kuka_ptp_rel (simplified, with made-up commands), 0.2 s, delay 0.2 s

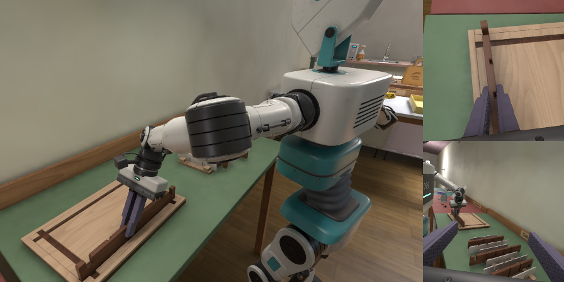R joints -19 55 44 123 -36 74 -56, 325 -237 325, 23 97 -7, 97 -23 3, 128. L joints 56 115 -80 122 -115 75 131, 212 627 53, -8 44 -89, 92 38 11, 12. Torso joints 380. Base. Camera -266 721 538, 70 -56 -44, -61 -79 2

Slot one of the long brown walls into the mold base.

R: PTP_REL {A1 0.07, A2 0.13, A3 -0.18, A4 -0.01, A5 -0.03, A6 -0.15, A7 -0.01}
L: PTP_REL {A1 -0.57, A2 -2.19, A3 1.04, A4 -2.21, A5 1.60, A6 2.21, A7 -1.60}
L: GRIP(0.0)
